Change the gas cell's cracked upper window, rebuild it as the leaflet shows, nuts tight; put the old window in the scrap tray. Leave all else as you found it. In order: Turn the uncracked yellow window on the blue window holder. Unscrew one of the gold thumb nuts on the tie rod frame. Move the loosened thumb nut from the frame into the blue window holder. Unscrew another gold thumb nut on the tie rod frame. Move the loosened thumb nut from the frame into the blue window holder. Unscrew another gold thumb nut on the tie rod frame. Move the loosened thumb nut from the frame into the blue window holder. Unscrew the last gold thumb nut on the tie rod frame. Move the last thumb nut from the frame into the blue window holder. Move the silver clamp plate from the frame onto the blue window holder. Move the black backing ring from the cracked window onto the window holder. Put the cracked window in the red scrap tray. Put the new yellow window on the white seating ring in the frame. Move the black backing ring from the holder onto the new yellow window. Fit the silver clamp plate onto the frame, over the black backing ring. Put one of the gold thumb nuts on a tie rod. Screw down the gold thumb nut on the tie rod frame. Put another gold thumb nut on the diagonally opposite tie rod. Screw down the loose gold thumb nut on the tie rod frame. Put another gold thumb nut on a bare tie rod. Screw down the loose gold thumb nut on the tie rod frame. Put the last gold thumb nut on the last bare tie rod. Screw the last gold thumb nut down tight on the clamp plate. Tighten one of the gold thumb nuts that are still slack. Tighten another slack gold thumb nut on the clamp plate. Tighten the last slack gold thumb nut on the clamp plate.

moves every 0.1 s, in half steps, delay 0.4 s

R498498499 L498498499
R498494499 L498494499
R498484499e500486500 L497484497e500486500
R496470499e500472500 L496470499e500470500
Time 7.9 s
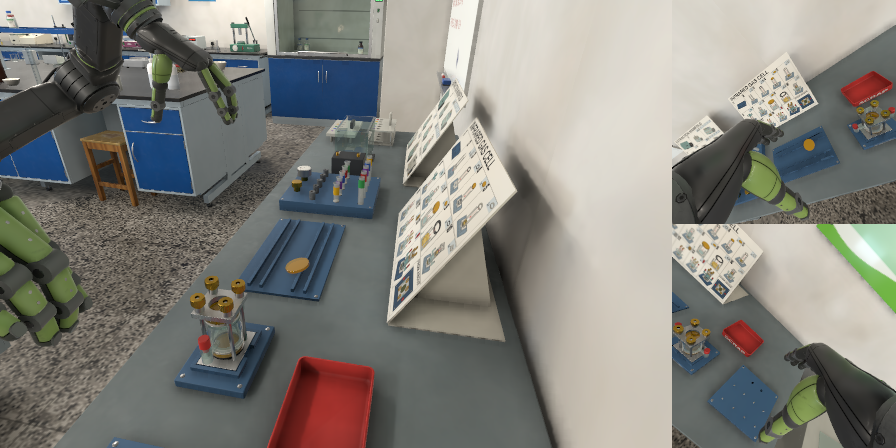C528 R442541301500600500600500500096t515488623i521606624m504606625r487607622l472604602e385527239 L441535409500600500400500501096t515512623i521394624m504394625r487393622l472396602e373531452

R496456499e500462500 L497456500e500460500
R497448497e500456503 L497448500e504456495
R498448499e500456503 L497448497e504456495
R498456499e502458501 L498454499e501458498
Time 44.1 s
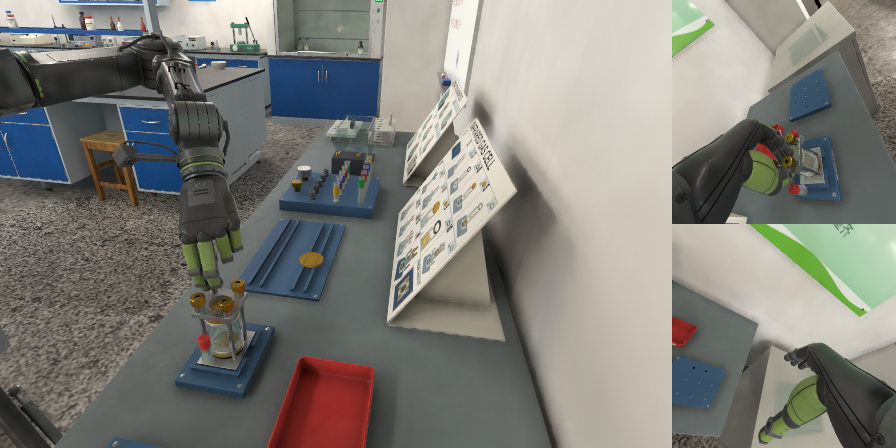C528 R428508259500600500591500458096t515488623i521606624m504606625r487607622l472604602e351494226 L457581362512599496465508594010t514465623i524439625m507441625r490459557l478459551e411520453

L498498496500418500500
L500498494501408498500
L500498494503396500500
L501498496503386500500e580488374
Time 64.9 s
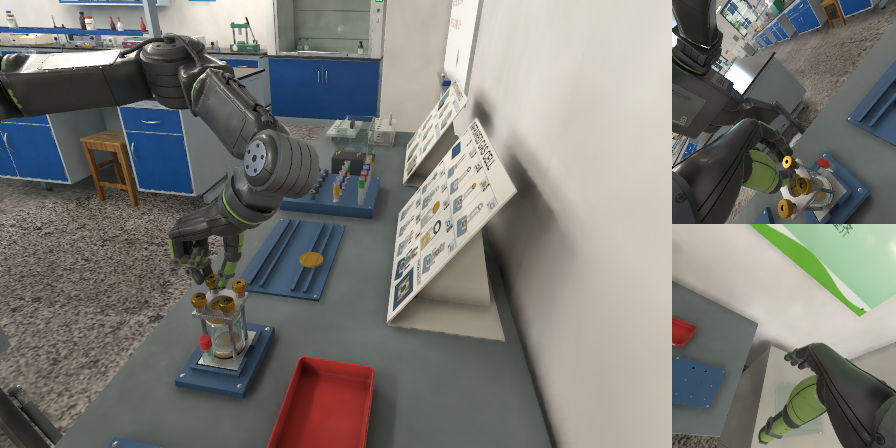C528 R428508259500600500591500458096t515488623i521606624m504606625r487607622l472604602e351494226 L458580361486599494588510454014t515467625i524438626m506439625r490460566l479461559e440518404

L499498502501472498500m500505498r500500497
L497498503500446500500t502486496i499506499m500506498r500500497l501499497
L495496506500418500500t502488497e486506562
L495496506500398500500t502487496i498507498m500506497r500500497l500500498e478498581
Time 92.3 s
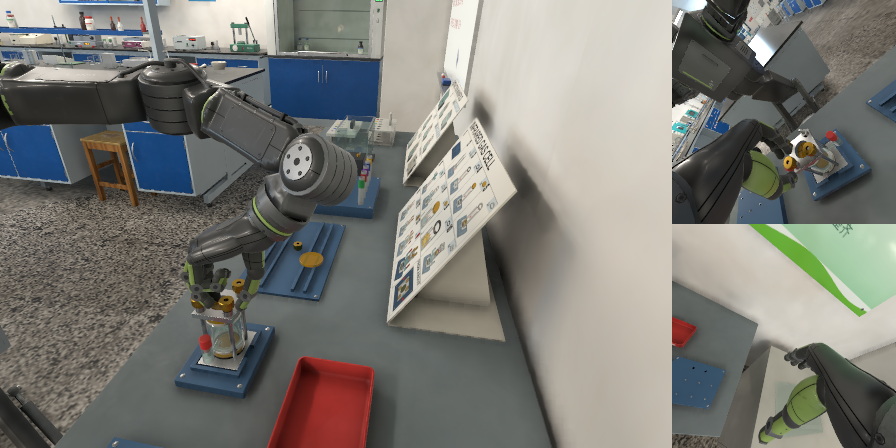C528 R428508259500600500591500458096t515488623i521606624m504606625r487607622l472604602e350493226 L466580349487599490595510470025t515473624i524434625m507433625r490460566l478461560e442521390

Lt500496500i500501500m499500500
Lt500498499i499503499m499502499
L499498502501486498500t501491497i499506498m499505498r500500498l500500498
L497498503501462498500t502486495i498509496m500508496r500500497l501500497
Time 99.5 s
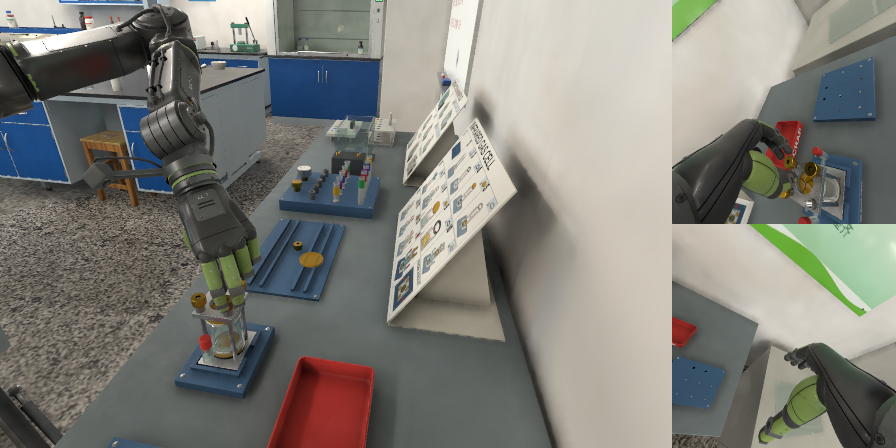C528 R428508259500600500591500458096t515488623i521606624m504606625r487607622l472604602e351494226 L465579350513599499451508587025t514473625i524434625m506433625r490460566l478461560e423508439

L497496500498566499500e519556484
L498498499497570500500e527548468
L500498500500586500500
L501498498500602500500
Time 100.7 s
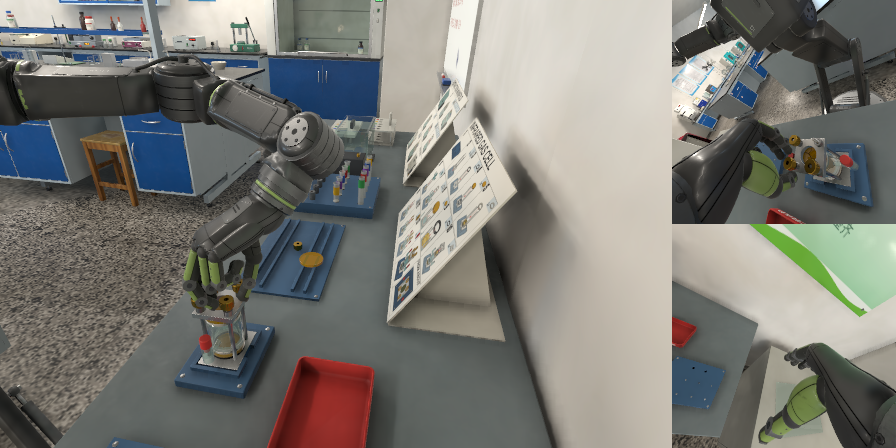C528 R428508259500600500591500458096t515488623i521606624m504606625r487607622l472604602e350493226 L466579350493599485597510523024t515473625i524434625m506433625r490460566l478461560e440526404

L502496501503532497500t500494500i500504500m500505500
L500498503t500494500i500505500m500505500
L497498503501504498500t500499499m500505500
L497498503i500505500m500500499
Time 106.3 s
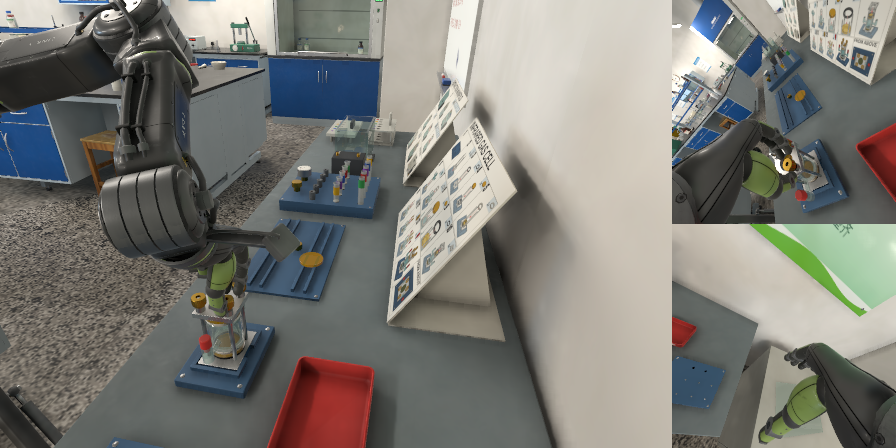C528 R428508259500600500591500458096t515488623i521606624m504606625r487607622l472604602e351494226 L466579349491599511474508404025t515473624i524434625m507433625r490460566l479462558e439504385

L496498502497610500500e493526618
L496498505497610500500e484538629
L498498506498608499500e471546631
L496498505498610499500
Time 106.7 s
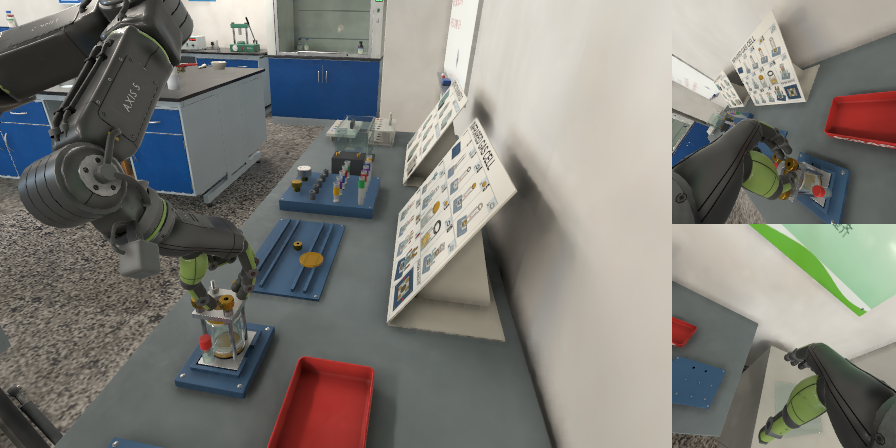C528 R428508259500600500591500458096t515488623i521606624m504606625r487607622l472604602e351494226 L466579349502599514411508454025t515473624i524434625m507433625r490459566l479461559e437499399

L498498506498604499500
L499496504498586499500
L500498503499572502500e471502543
L502500501499566502500
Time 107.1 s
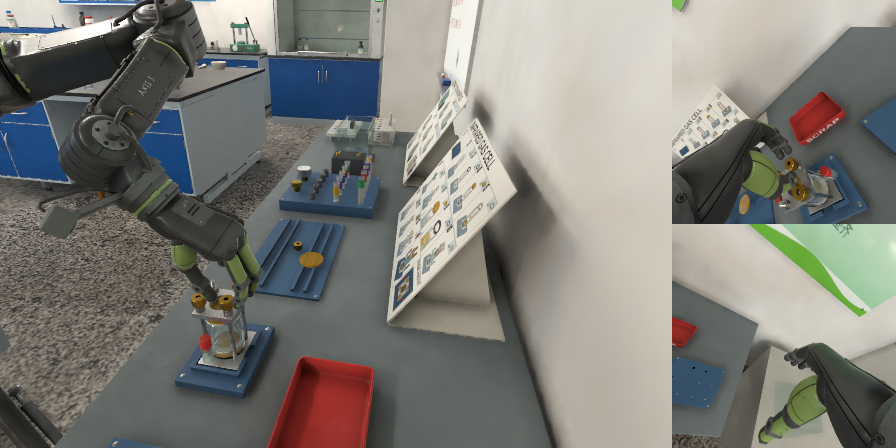C528 R428508259500600500591500458096t515488623i521606624m504606625r487607622l472604602e351494226 L465579350511599508407507535025t515473624i524434625m507433625r490459566l479461559e430507427

L502498501499558502500
L503496503499552502500e495504509
L503496503498548499500e500522506
L500498503498548499500e503536505
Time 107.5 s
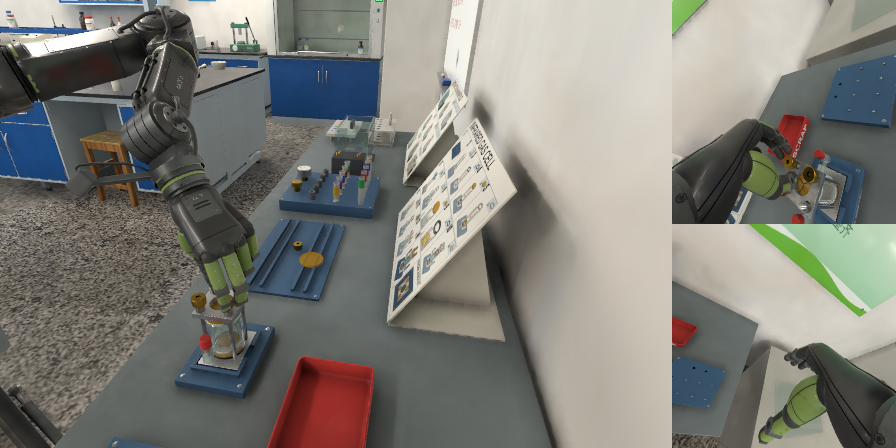C528 R428508259500600500591500458096t515488623i521606624m504606625r487607622l472604602e351494226 L465579350513599500443507582025t515473624i524434625m507433625r490459566l479461559e423509439

L499498502500554500500e510546498
L497498500500562500500e516550487
L498498499498566499500e521550479
Re503502500 L498498499498574499500e529548464
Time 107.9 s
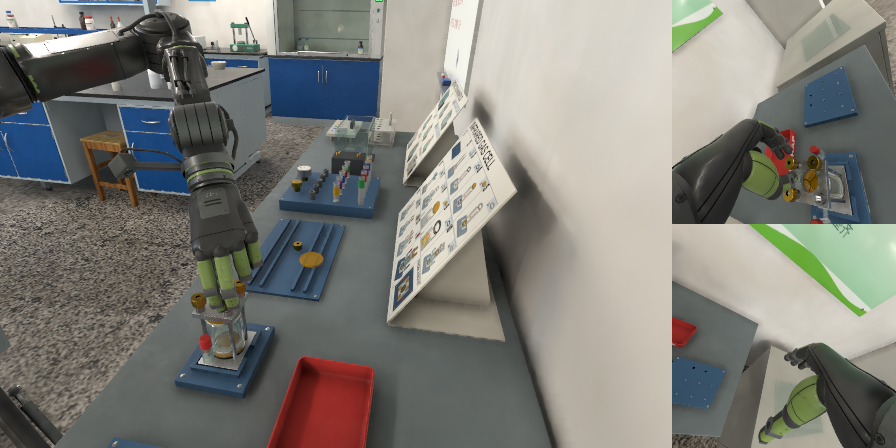C528 R428508259500600500591500458096t515488623i521606624m504606625r487607622l472604602e351494226 L466579350512599494477508597025t515473624i524434625m507433625r490459566l479461559e423513441

L500498500500590500500
L501498498500604500500
L501496496500610500500
L500498497500612500500e548500377
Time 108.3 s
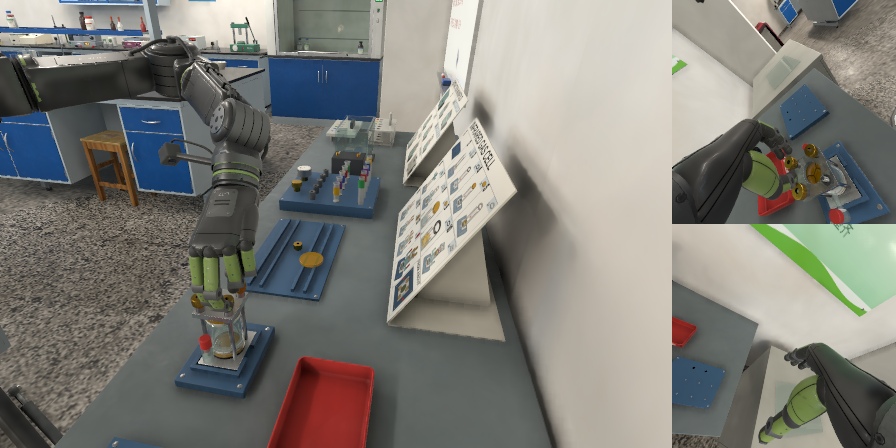C528 R428508259500600500591500458096t515488623i521606624m504606625r487607622l472604602e351494226 L466579350509599490519509598025t515473624i524434625m507433625r490459566l479461559e425521439

Re499496502 L500500497500612500500
L500498497501608498500
L500500497503596497500e515490391
Re503504500 L498504499503586497500e506478407
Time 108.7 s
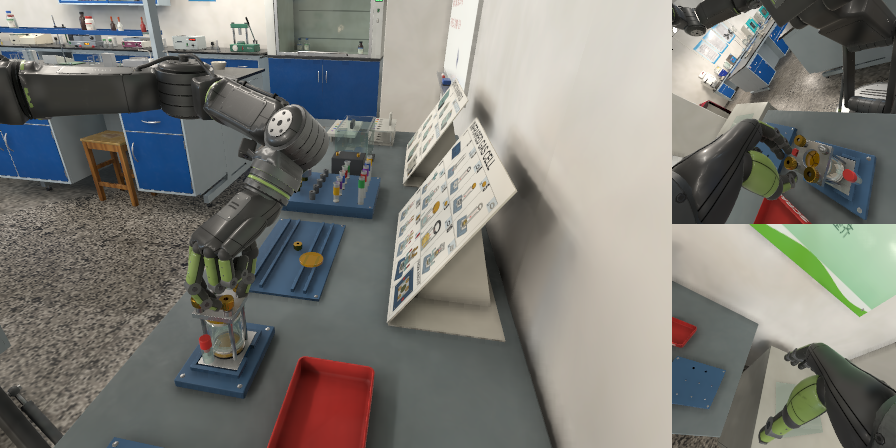C528 R428508259500600500591500458096t515488623i521606624m504606625r487607622l472604602e351494226 L466579350497599485587510548025t515473624i524434625m507433625r490459566l479461559e438526415

L500500500503570497500t500496500i500504500m500505500e499464428
L502498501503548497500e498468448
L500500503503528497500t500496500i500504500m500505500
L499500502501512498500t500496500i500504500m500505500e499492480
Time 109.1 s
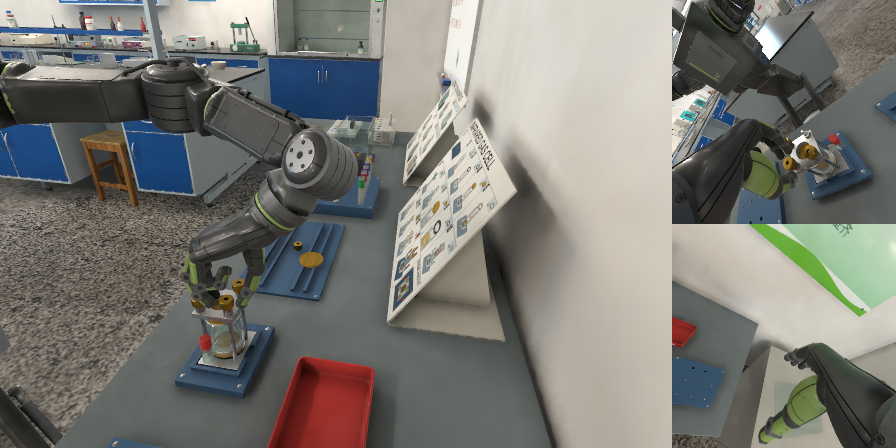C528 R428508259500600500591500458096t515488623i521606624m504606625r487607622l472604602e350494226 L466580349487599490597510477025t515473624i524434625m507433625r490459566l479461559e442524393

Li500504500m500505500
Lt500496500i500504500m500501500
Lt500498500i499501500m500503499
L499498502500490500500t501491497i499503498m499506497r500500499l500500499
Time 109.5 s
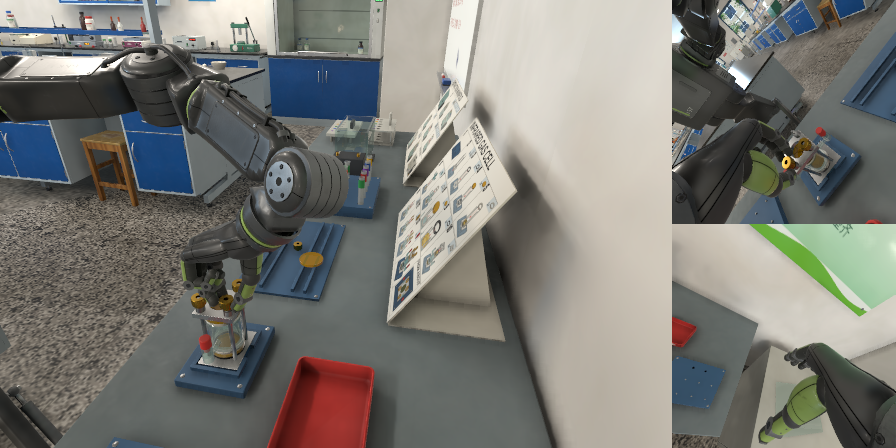C528 R428508259500600500591500458096t515488623i521606624m504606625r487607622l472604602e350493226 L466580349486599494588510454016t515469624i524438625m507438625r490459566l479461559e441520387

L497498503500468500500t502486495i498506497m499509496r500500497l501500497
L498498506501440498500t501489496i499506498m499507496
L498498506501412498500t501491497m500507497r500500497l501499497e498500572
L496498505500396500500t501489496m500507497r500500497l501500498
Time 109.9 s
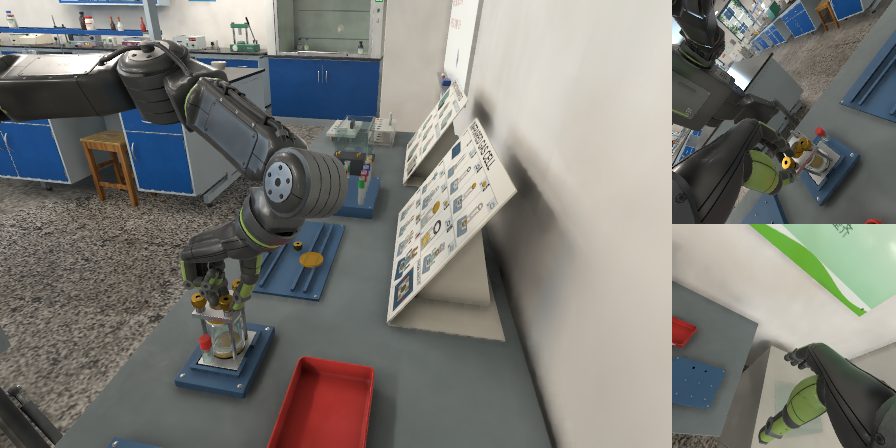C528 R428508259500600500591500458096t515488623i521606624m504606625r487607622l472604602e350493226 L466580349486599493590510457013t515467624i524439625m507439626r490459565l479461559e441519387

L495496506498390499500t502487496i499507498m500508497l500500498e484496616
L496496505498388499500t502486495i498508497m500509496r500500497l500500498e469490624
L495496503500388500500l500500498
L495496503500390500500r500499497l500499498e454486605
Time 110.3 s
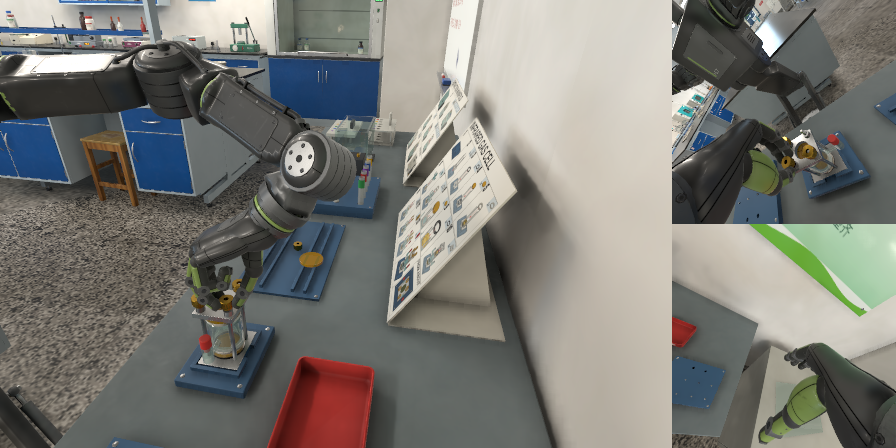C528 R428508259500600500591500458096t515488623i521606624m504606625r487607622l472604602e350493226 L466580349493599488599509514011t515466624i524440625m506440625r490459562l479460556e441519402

L496496502498394499500m499509496l500499498
L496498502498402499500
L496496502498422499500r500499498l500499499e469474542
L497496500498440499500
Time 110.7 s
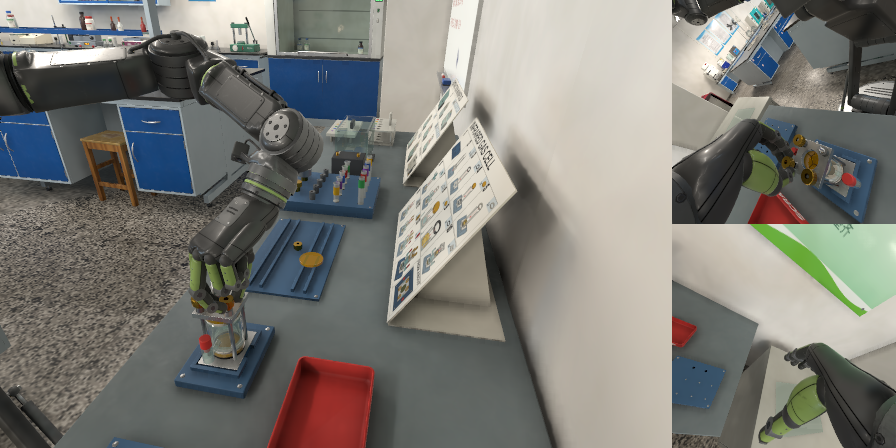C528 R428508259500600500591500458096t515488623i521606624m504606625r487607622l472604602e350494226 L466580350504599488556508583011t515466623i523440625m507440625r490459559l479460553e432516427

R498500499 L498498499498448499500
L496498499500450500500t501489497i499507498m500507497r500499499l500500499
L494498500500452500500t500491498i499506499m500505498e495458490
L496498499500456500500t500490497i499506498e498476493
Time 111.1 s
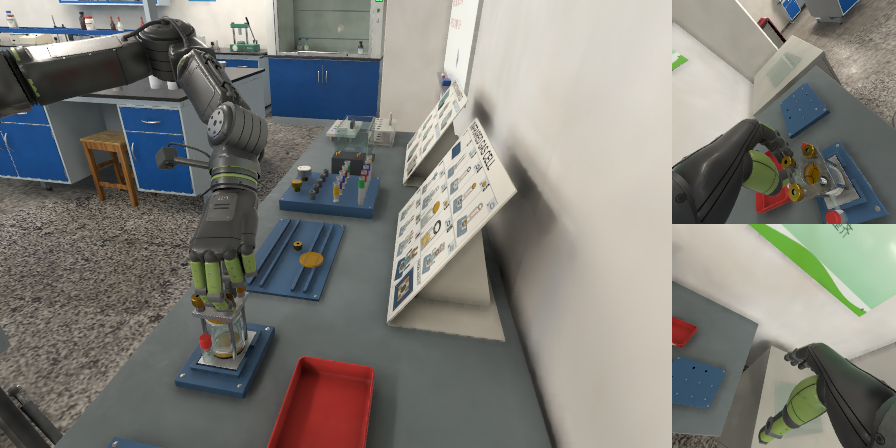C528 R428508259500600500591500458096t515488623i521606624m504606625r487607622l472604602e351493226 L466580350510599492498508600011t515466623i523440625m506441625r490458556l478459551e425511438

L496498499500458500500t501489497m500506498e500506503
L497498500501458498500t502487496i499507498m500508497e503524505
L499498502501458498500e507530501
L498498499500446500500t502486495i499508497m499509496e515540492
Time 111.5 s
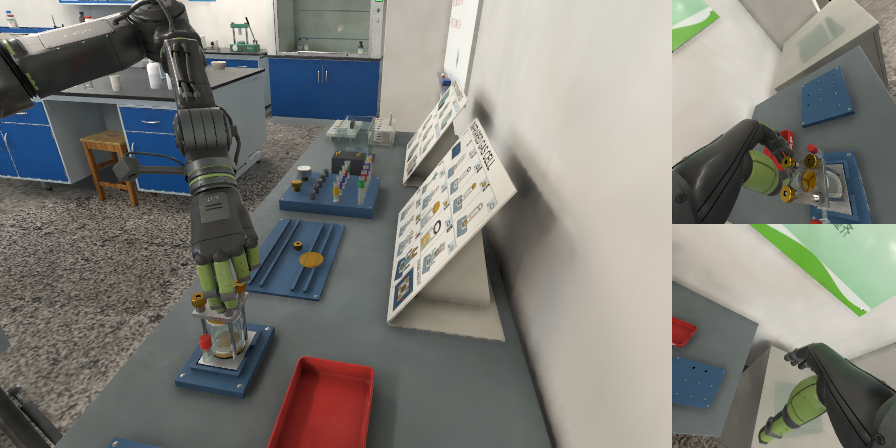C528 R428508259500600500591500458096t515488623i521606624m504606625r487607622l472604602e351494226 L466580350512599495467508594011t515466624i524440625m506440625r490457556l478458551e423505438

L498498499500426500500i498508497e525542477
L500496497500412500500e538530453
L500496497500400500500
L501498496501392498500t502489497i498507498m500506498
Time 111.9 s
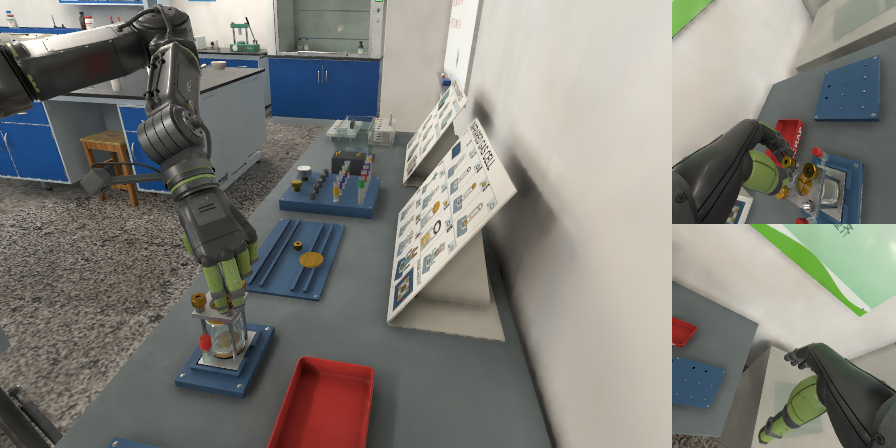C528 R428508259500600500591500458096t515488623i521606624m504606625r487607622l472604602e351493226 L466580350513599501434508575011t515466624i524440625m506440626r490457556l478459551e424511438

L503498497501388498500t502487496m500507497e549486373
L501498498503388500500t502485495i499508497
L500498500503388500500e526494385
L500498500502388501500e512472389
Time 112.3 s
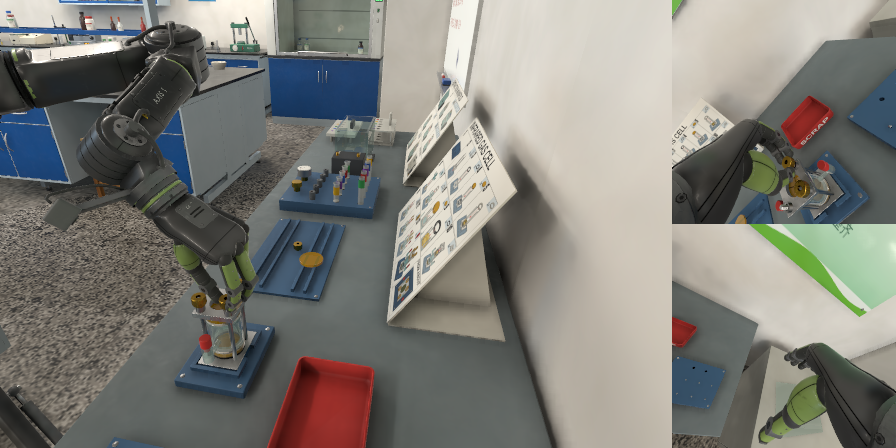C528 R428508259500600500591500458096t515488623i521606624m504606625r487607622l472604602e351494226 L466580350509599509401508512010t515466624i524440625m506441625r490457556l478459551e434515423

L502498501502388501500e501458392
L503496503503388500500e495468408
L502496504502388501500e494486421
L503496503502396501500e496504444
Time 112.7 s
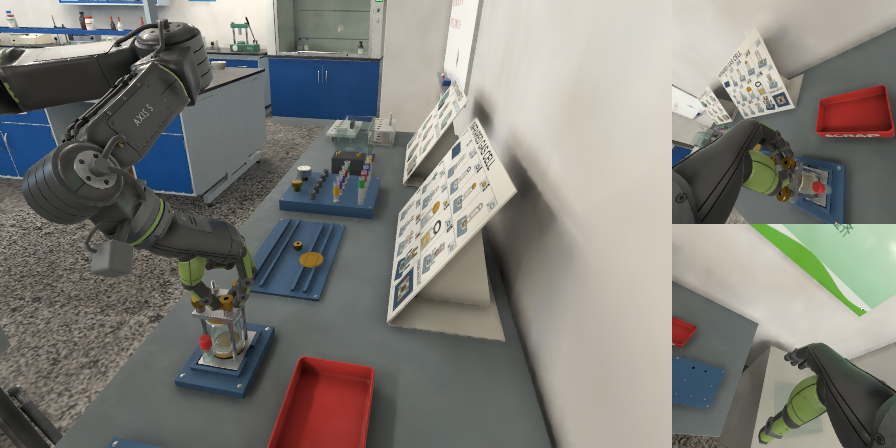C528 R428508259500600500591500458096t515488623i521606624m504606625r487607622l472604602e351493226 L466580349500599513418508443010t514466624i524441625m506441625r490457556l478459551e440513404

L503494503500428500500
L500494503500460500500
L499492504500484500500e498500493
L497492503e497490492
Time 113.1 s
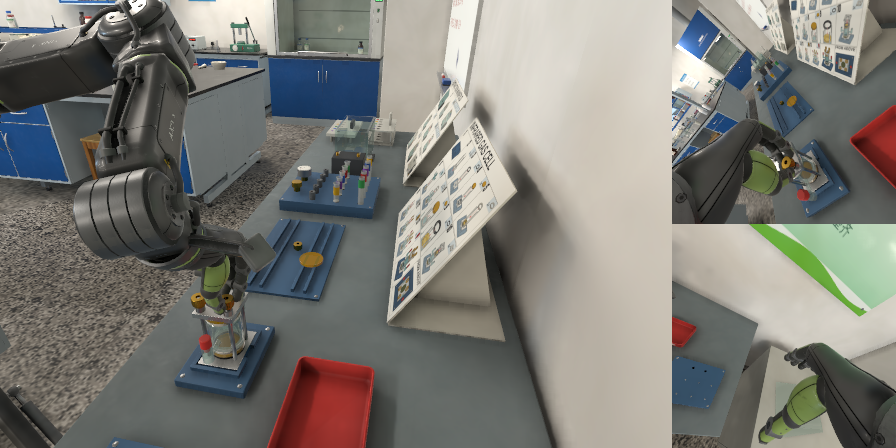C528 R428508258500600500591500458096t515488623i521606624m504606625r487607622l472604602e351493226 L466580349489599509496509400010t514466624i524441625m506441625r490457556l478459551e439508382

L499494502
hold
hold
hold
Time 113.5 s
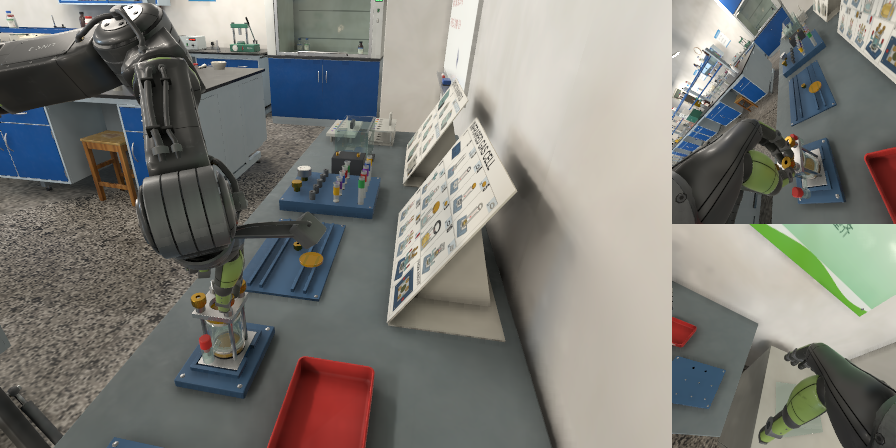C528 R428508259500600500591500458096t515488623i521606624m504606625r487607622l472604602e350493226 L466579349487599507515509402010t514466624i524441625m506442625r490457556l478459551e439508381

hold
L497486503500502500500
L498474509500510500500
L502466531498534499500
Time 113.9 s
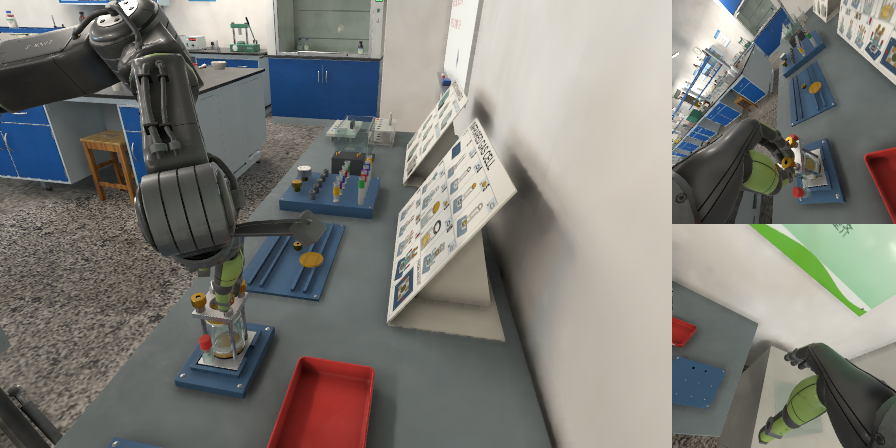C528 R428508259500600500591500458096t515488623i521606624m504606625r487607622l472604602e350493226 L466579349487599507514509401010t514466624i524441625m506442625r490457556l478459551e439507380

L506464558498562499500
L509472587500586500500e485452606
L512486611500602500500e473460641
L513498617500604500500e459484663
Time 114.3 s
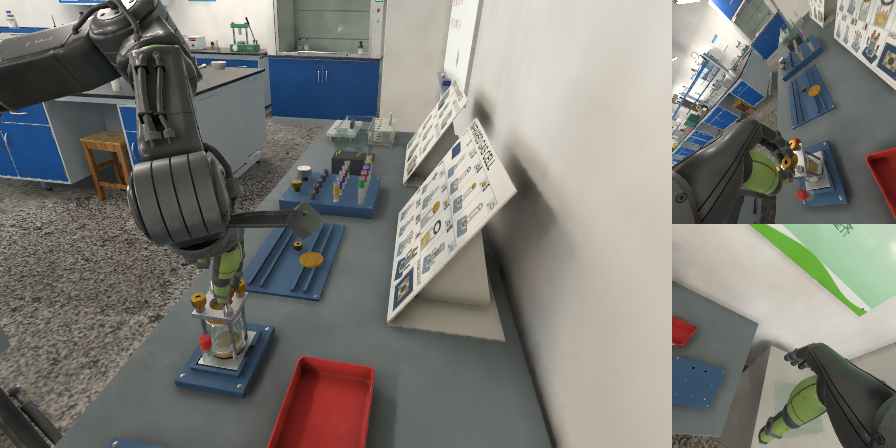C528 R428508258500600500591500458096t515488623i521606624m504606625r487607622l472604602e350493226 L466575352488599508503509400010t514466624i524441625m506442625r490457556l478459551e439504385

L511506613500602500500e441512679
L509514600500592500500e427540670
L509522584500580500500e419562652
L510528574500574500500
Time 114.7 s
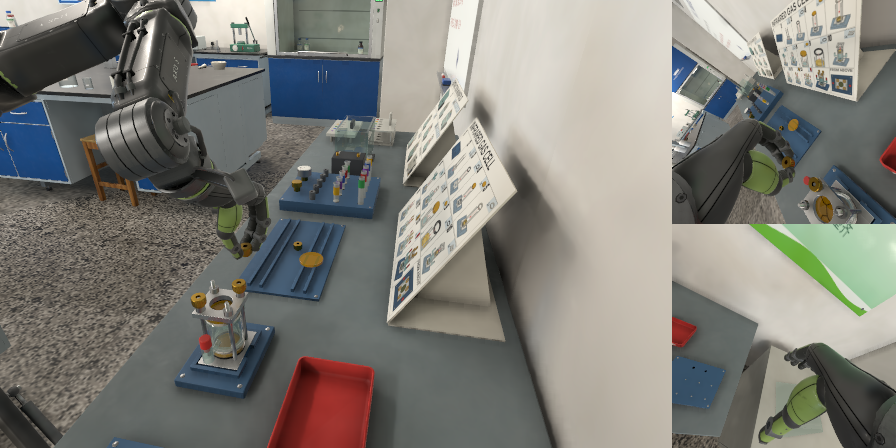C528 R428508259501600500591500458096t515488623i521606624m504606625r487607622l472604602e350493226 L469571374497599513437508423010t514466624i524441625m506442625r490457556l478459551e432496415

L509536566501574498500
L509548560501574498500
Re503500503 L511558560500576500500e397610564
L510556556498570499500e419566538
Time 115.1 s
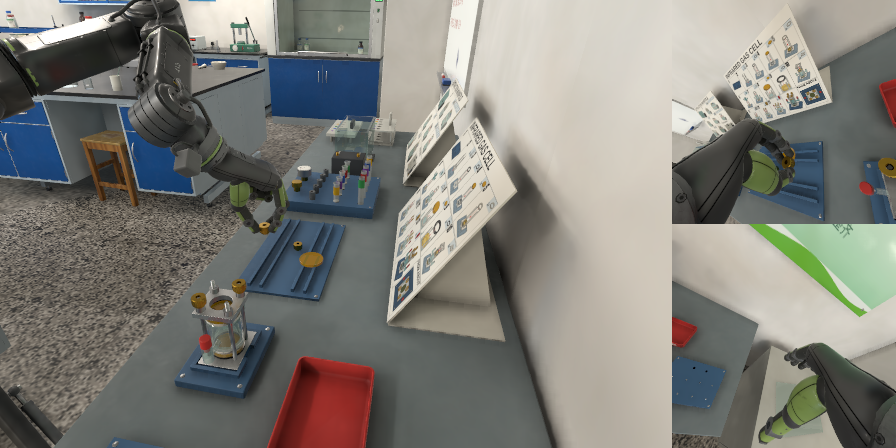C528 R428508259500600500591500458096t515488623i521606624m504606625r487607622l472604602e351493226 L472576393504599512403507476010t514466624i524441625m506442625r490457556l478459551e414509449

L507546543500556497500e453518520
L506538526500546497500e482494508
L503536521500542500500e497488503
L503534521500542500500t503485495i498508498e503490500
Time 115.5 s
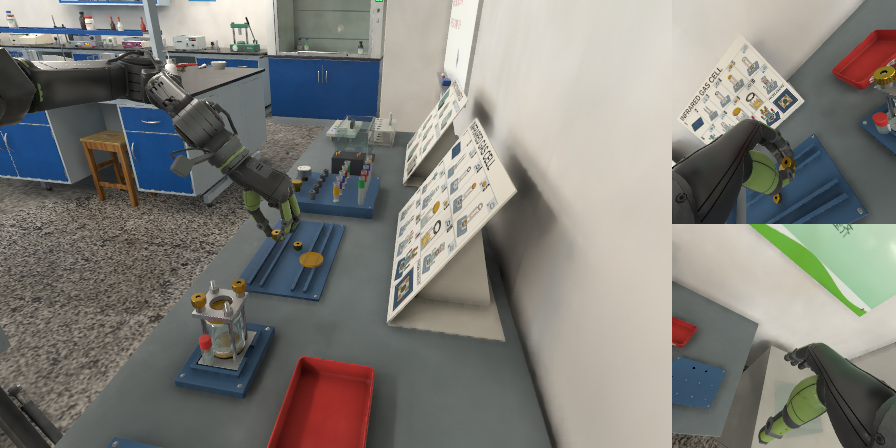C528 R428508259500600500591500458096t515488623i521606624m504606625r487607622l472604602e351494226 L474587404509599508404507525010t514466624i524441625m506442625r490457556l478459551e397528462

L503536521500542500500e513488498
L501536517498542499500
L501538511500544500500
L502536507500544500500t502487496i498507497m500505498
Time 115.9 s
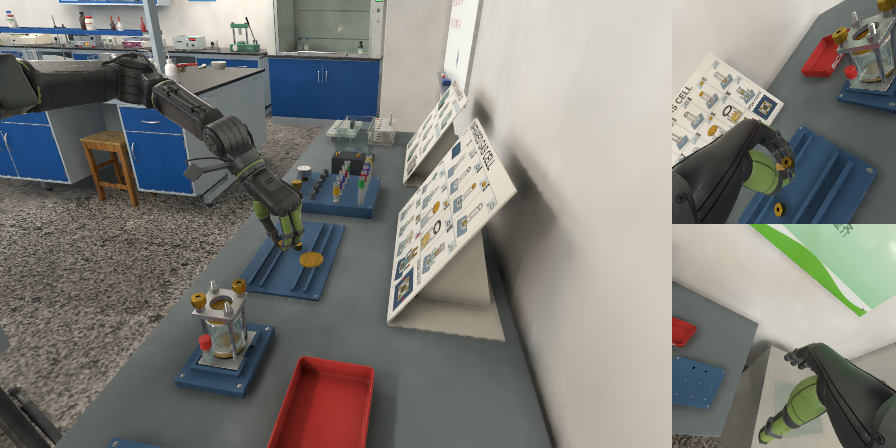C528 R428508259500600500591500458096t515488623i521606624m504606625r487607622l472604602e351494226 L475597411512599504421508561010t515466624i524441625m506442625r490457556l478459551e390529464

L500526503498532499500t501495498i499503499m500502499
L497518500500514497500t500501500i500499500m500499500
L496508499t500503500i500497500m500497500
L496500499500502500500t500504500i500495500m500495500
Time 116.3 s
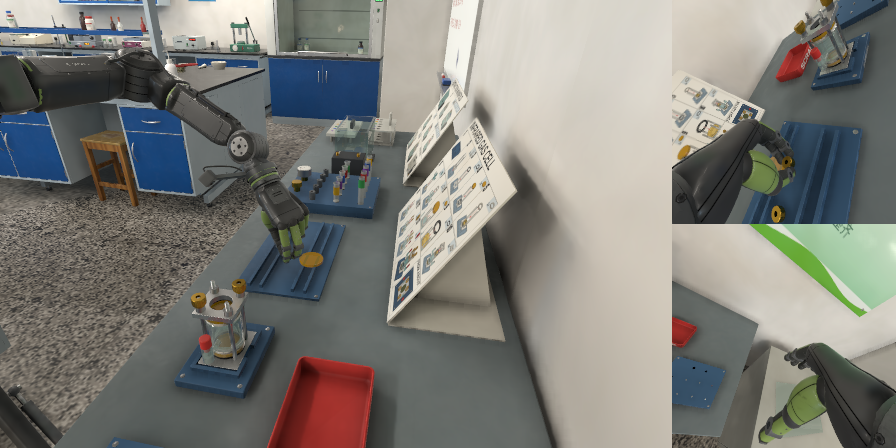C528 R428508259500600500591500458096t515488623i521606624m504606625r487607622l472604602e351494226 L476606414512599499444508583010t515466624i524440625m506442625r490457556l478459551e397527462

Lt500507500i500493500m500492500r500501504l501501503
Li500495500l500501503
Lt500506501m500497500r500502507l501502506
Lt500505501r500501504l500501503
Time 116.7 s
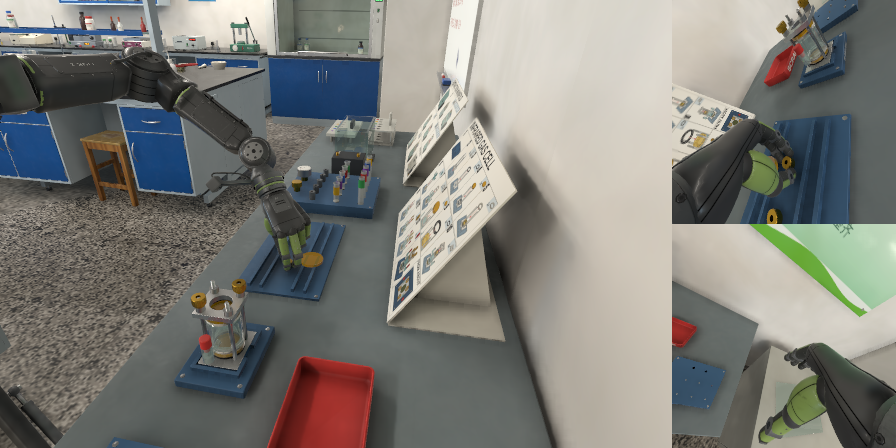C528 R428508259500600500591500458096t515488623i521606624m504606625r487607622l472604602e350494226 L476609414513599498450509586016t515469624i524437625m506438625r490457556l478459551e399527461

L498490499t500502501i500501500r500501506l501501505
L497474500500502500500t500501501r500501503
L495450493498512499500t500498500r500500502
L492428482498536499500r500500501l500500501
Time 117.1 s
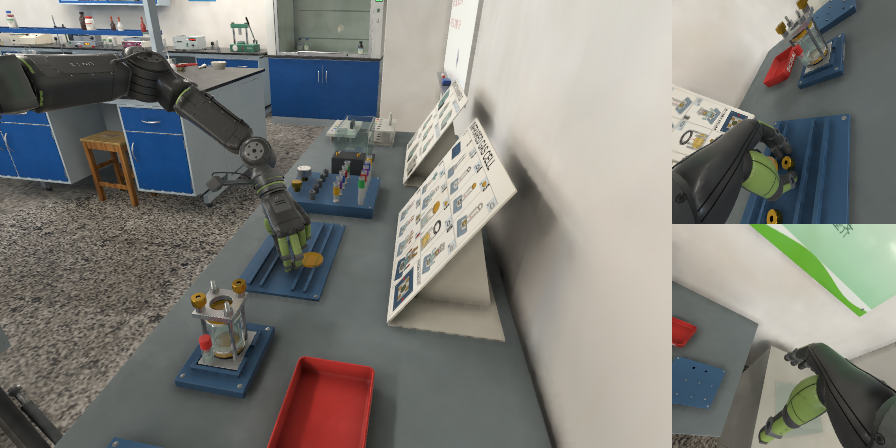C528 R428508259500600500591500458096t515488623i521606624m504606625r487607622l472604602e351494226 L476609414513599498450508586026t515474624i524432625m506433625r490459562l478461556e399527461

L491412468500566500500
L490406454502592501500
L487406441500610500500
L484410430499616502500
